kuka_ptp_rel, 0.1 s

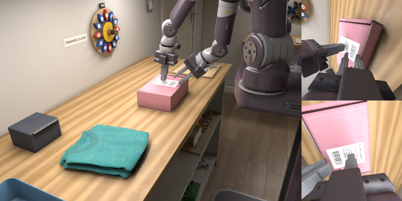R joints -22 45 -6 107 -6 27 -63, 478 -32 97, 13 0 -99, 99 2 13, 0. L joints -52 13 48 107 62 -42 -104, 401 -29 105, 75 1 -66, -66 0 -75, 22. Torso joints 728. Base. Camera 46 940 492, 41 -80 -43, -89 -45 -3

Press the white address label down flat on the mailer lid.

R: PTP_REL {A1 -0.03, A2 -0.01, A3 0.10, A4 0.12, A5 -0.10, A6 -0.23, A7 0.13}
L: PTP_REL {A1 1.41, A2 -3.09, A3 0.13, A4 3.07, A5 -1.17, A6 0.87, A7 -0.02}
